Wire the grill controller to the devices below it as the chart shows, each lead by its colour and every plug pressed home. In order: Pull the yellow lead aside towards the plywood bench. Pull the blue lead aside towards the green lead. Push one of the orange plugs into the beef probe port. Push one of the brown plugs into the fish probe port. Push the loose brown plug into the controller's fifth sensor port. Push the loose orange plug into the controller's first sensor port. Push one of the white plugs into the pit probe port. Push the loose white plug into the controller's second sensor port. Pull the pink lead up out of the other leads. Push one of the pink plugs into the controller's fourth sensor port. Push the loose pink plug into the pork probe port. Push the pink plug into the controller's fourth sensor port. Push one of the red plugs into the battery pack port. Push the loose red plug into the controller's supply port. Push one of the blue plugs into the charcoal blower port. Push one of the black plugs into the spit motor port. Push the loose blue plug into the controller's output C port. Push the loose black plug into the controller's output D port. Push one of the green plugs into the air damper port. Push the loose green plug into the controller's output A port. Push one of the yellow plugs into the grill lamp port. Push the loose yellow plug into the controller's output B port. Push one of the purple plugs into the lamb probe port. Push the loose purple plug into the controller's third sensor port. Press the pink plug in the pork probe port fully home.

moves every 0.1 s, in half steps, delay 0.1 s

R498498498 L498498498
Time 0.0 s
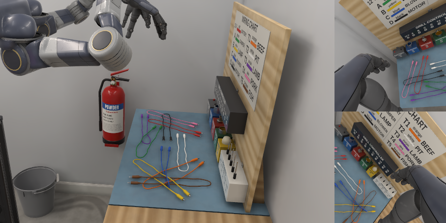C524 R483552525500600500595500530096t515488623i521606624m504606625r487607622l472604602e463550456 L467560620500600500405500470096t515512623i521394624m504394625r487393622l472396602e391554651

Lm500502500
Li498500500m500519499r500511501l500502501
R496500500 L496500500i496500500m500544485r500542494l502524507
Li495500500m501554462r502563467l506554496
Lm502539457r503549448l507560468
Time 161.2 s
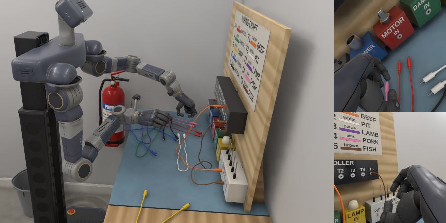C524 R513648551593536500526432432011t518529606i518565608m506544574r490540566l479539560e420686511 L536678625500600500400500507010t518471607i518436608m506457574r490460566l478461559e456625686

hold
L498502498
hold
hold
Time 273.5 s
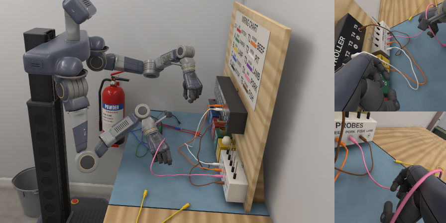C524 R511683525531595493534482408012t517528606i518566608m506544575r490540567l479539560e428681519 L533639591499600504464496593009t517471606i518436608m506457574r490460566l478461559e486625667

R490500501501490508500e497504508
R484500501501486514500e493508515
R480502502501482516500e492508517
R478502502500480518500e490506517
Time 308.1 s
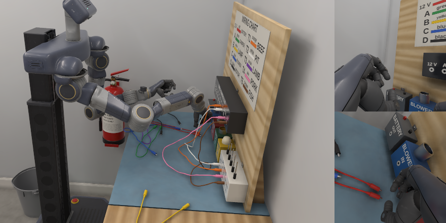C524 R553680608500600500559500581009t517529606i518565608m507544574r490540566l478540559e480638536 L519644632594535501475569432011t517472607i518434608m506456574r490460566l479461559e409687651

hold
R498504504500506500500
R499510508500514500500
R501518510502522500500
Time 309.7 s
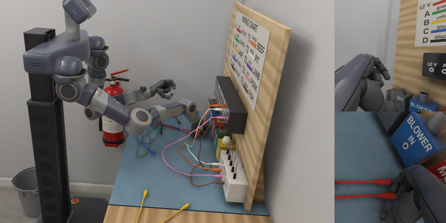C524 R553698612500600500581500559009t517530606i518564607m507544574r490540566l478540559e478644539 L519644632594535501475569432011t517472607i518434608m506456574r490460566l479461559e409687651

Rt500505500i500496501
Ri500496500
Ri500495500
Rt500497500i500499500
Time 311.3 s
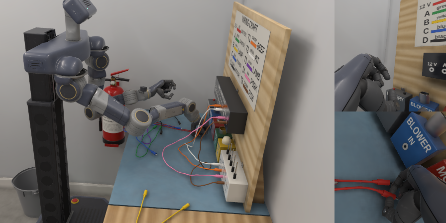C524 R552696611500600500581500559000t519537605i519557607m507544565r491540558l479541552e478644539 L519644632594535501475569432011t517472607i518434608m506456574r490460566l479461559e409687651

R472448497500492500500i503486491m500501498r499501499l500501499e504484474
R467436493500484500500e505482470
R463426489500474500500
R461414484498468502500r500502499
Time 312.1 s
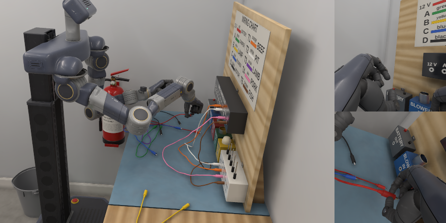C524 R539666606500600498557501582000t519537605i519557607m507545562r490543556l478542551e479636526 L519644632594535501475569432011t517472607i518434608m506456574r490460566l479461559e409687651

R476454502498476502500e510470503 L496500498
R481470514498484502500 L494504477500502502500e522500520
R484484523500490502500 L490508455500506502500e549500539
R492494517500496502500 L488512437500506502500
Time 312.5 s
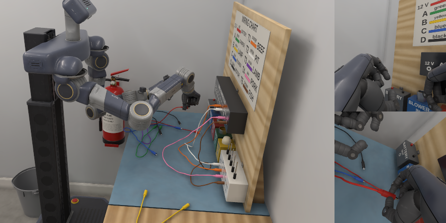C524 R534657608499600497543503590000t519537605i519557607m507545562r490543556l478542551e481630526 L518645628594535500474569432011t517472607i518434608m506456574r490460566l479461559e410686652

R497498506 L484516430500506502500
L486512436500506502500
L488508453500506502500
L492502475
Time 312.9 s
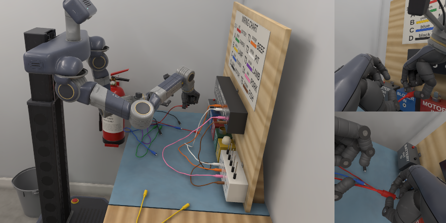C524 R534657609498600497542504590000t519537605i519557607m507545562r490543556l478542551e481630528 L516648614593536496470568433011t517472607i518434608m506456574r490460566l479461559e425685659

hold
L498500500
hold
Rt500513493i503485490
hold
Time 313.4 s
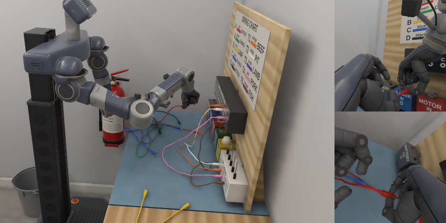C524 R534657609498600497542503590000t519537605i519557607m507545562r490543556l478542551e481630528 L515648612593537495469568434011t517472607i518434608m506456574r490460566l479461559e428685659

B500496500
B500484500
B500468500
B500456500
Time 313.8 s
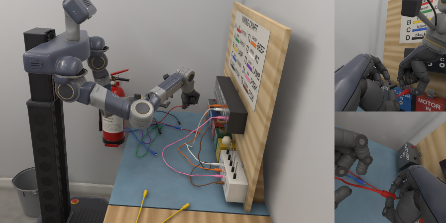C524 R533657608498600496542504590000t518537605i519557607m507545562r490543556l478542551e481630525 L515648611593537494469568433011t517472607i518434608m506456574r490460566l479461559e428685656

B500452500
B500456500
B500468500
B500485500
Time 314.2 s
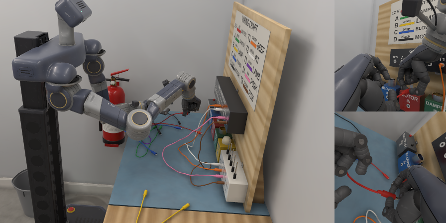C524 R533657585498600498543503590000t518537605i519557607m507545562r490543556l478542551e481630505 L514648588593537495469569434011t517472607i518434608m506456574r490460566l479461559e427685637

hold
hold
hold
hold
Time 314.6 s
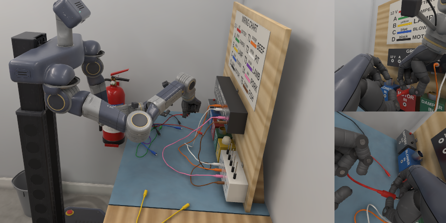C524 R533657584498600497542504591000t518537605i519557607m507545562r490543556l478542551e481630502 L514648587593537495469568433011t517472607i518434608m506456574r490460566l479461559e426685633

hold
hold
L498498502
hold
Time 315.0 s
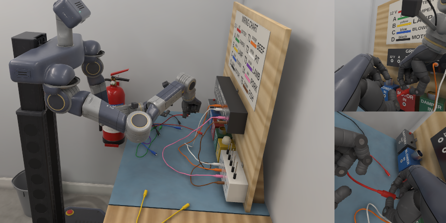C524 R533657583498600497543503590000t518537605i519557607m507545562r490543556l478542551e480630502 L514648586593537495469568434011t517472607i518434608m506456574r490460566l479461559e427685633

hold
hold
L506506497498496498500
Rt500512494 L518514496494492495500
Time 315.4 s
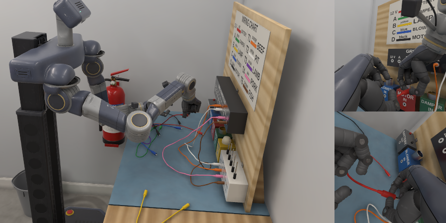C524 R533657583498600497542503590000t518537605i519557607m507545562r490543556l478542551e480630502 L514648586593537495469568434011t517472607i518434608m506456574r490460566l479461559e427685633

L530520497491486493500
L536522497491482491500
L536518497493486491500
L534516501494492495500
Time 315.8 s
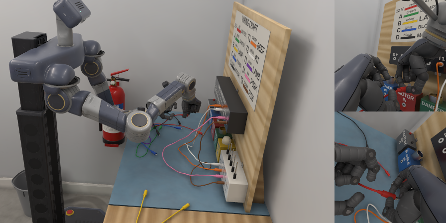C524 R533657583498600497542503590000t518537605i519557607m507545562r490543556l478542551e480630502 L521652585595532502479566427011t517472607i518434608m506456574r490460566l479461559e437682632

L526514504496496498500
L516510505
L508506505
hold
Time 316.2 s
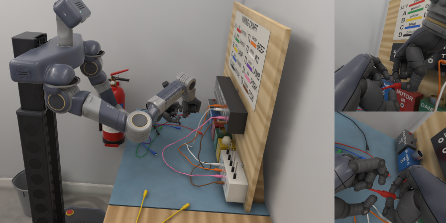C524 R533657583499600497543503590000t518537605i519557607m507545562r490543556l478542551e480630502 L527655586596529505484564425011t517472607i518434608m506456574r490460566l479461559e441681631

hold
Lt500495500i500504500
Li500505500
Li500505500
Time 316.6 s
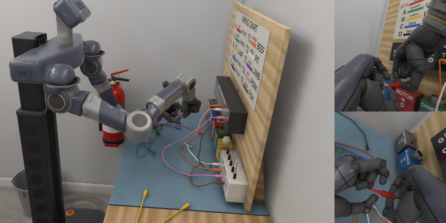C524 R533657583499600497543503590000t518537605i519557607m507545562r490543556l478542551e480630502 L527656586595529505484564425010t517471607i518435608m506456574r490460566l479461559e441681631

Li501505500
Li501505500
Lt501498500i501505500
Lt500497500i500505500
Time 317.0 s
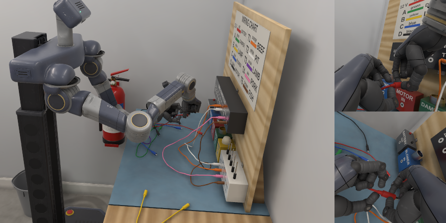C524 R533657583498600497543503590000t518537605i519557607m507545562r490543556l478542551e480630502 L527656586595529505484564425002t517466607i519442608m506456574r490460566l479461559e441681631

Lt500497499i500505499
L498498500t500502499i500505499
Lt500500499i500501499
Lt501493496i501507496m500500499r500500498l500500499
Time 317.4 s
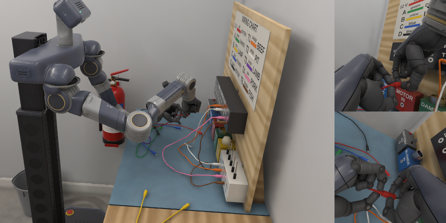C524 R533657583498600497543503590000t518537605i519557607m507545562r490543556l478542551e480630502 L527655586595529505484564425000t517465607i519447608m506456574r490460566l479461559e441681631

Lt502485492i503512491m500500497r500500497l501500497
Rt501509496i503488492 Lt503481489i504516488r500500497
Rt500503499i501496498 Li504516488m500500497r500500497l501499497
Rt500499500i500501500 Lm500500497r500500497
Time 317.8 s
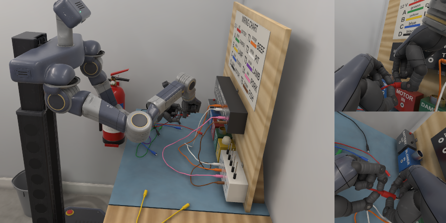C524 R533657583498600497542503590000t518536605i518557607m507545562r490543556l478542551e480630502 L527655586595529505484564425000t517464606i519447608m506456572r490460563l479461557e441681631

Rt500498500i500502500 Li504517488m500500497r500500497l500500498
Rt500497501i500503500 Lt503482489m500500497r500500497l500500498
Rt500496501i500504500 Lm500500497l500499498
Rt500495501i500505500m500499505r500498504l500500503 Lt503481488i504517487m500500497r500499497l500499498
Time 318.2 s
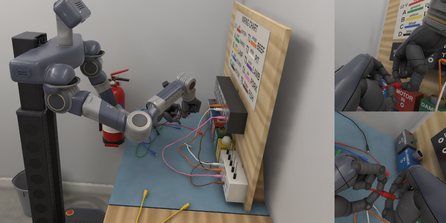C524 R533657583498600497542503590003t518533606i518559607m507545562r490543556l478542551e480630502 L527655586595529505484564425000t517464606i519448608m507456569r490460560l479460554e441681631

Rt499497499i499504500m500499506r500499503l500499503
Rt500499499i499502500m499501507r500498506l501498506 Li504518487m500500497l500499498
Rm499500506r500500504l500499503 Lr500499499
R498496500m500500505r500500504l500500503
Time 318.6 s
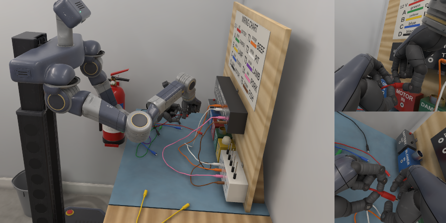C524 R533657583498600497542503590010t517529606i518564607m507544568r490541560l478540555e480630502 L527655586595529505484564425000t517464606i519448608m507456565r490459557l478459552e441681631

R498480498r500500502l500500502
R498462496m500500502r500500502 L498500502t503480488i504518486m500499499r499499499
R497446486r500500502l500500501 L499502514498498500500e497500508
R496440474l500500501 L501506530496498502500e485504515
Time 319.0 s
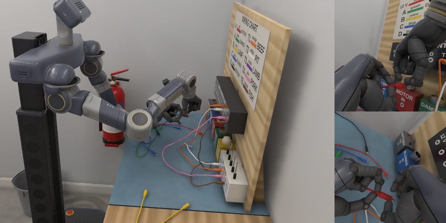C524 R533653583499600497542503590010t518529606i518565607m506544573r490541564l478540558e481628502 L527656586595529505484564425000t517464607i519448609m507455563r490458556l478459551e441681631

R498444460r500499501 L503512551494498501500e464510519
R497456447r500499501 L504518567490498501500e446516517
R497472447l501499501 L506522583488496503500e431518512
R496484457 L509526593486496503500e424516501
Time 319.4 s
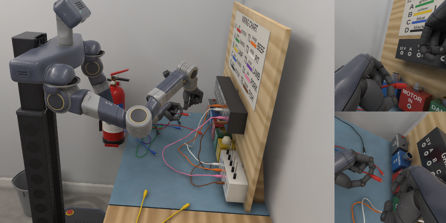C524 R532640573499600497543503590010t518529606i518565607m506544574r490540566l478540559e480623495 L529659599595531504484559421000t517464607i519448609m507455563r490458556l478459551e429684635

R498492476 L511528599484496503500
L511528599482494502500
L513528600482494502500
L515530600480494504500
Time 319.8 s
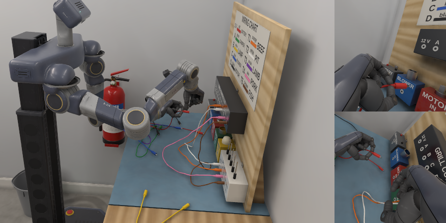C524 R532639568499600497542503590010t518529606i518565607m506544574r490540566l479539560e480623493 L532665618594534504486550414000t517464607i519448609m507455563r490458556l478459551e417686632

L517530600478494504500
L519530598476492504500
L521532596473490506500
L526532593471490507500e532494543
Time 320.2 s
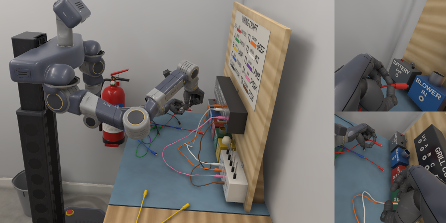C524 R532639568498600497542503590010t518529606i518565607m506544574r490540566l479539560e480623493 L536672639593537502489534407000t517464607i519448609m507455563r490458556l478459551e413687629

L528530583467492507500e539490554
R496498500 L529528573465490507500e543486554
R496498500 L529524557465490507500e548482551
L530520541467490507500
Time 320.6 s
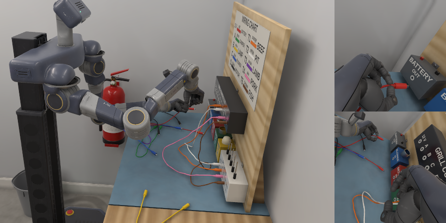C524 R532639568498600497542503590010t518529606i518565607m506544574r490540566l479539560e480622493 L544680660591542499495506400000t517464607i519448609m507455563r490458556l478459551e423684642

L531516531467490509500
L534514523467490507500
L535510513471492505500
L534506505477494506500
